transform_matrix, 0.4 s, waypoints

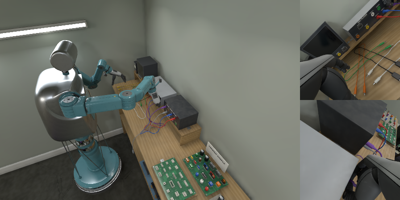R 621 -131 942, 19 40 -89, -4 -91 -42, 0, tips 16 36 105, 19 56 107, 6 45 62. L 414 240 987, 0 0 -100, -100 0 0, 96, tips 15 12 123, 21 -106 124, 4 -106 125. Base. Camera 220 -1002 1743, 29 73 -62, 92 -40 -4
right matrix: 0.981 -0.044 0.189 0.621 -0.119 -0.907 0.404 -0.131 0.154 -0.419 -0.895 0.942; gripper: 0.000; thumb: 0.016 0.036 0.105; index: 0.019 0.056 0.107; middle: 0.006 0.045 0.062
left matrix: 0.000 -1.000 0.002 0.414 -1.000 0.000 0.000 0.240 0.000 -0.002 -1.000 0.987; gripper: 0.096; thumb: 0.015 0.012 0.123; index: 0.021 -0.106 0.124; middle: 0.004 -0.106 0.125
base: 0.000 0.000 0.000

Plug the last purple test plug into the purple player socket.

right matrix: 0.981 -0.044 0.188 0.619 -0.118 -0.907 0.405 -0.130 0.153 -0.419 -0.895 0.942; gripper: 0.003; thumb: 0.016 0.033 0.105; index: 0.019 0.058 0.107; middle: 0.007 0.045 0.063
left matrix: 0.000 -1.000 0.000 0.415 -1.000 0.000 0.000 0.240 0.000 0.000 -1.000 0.986
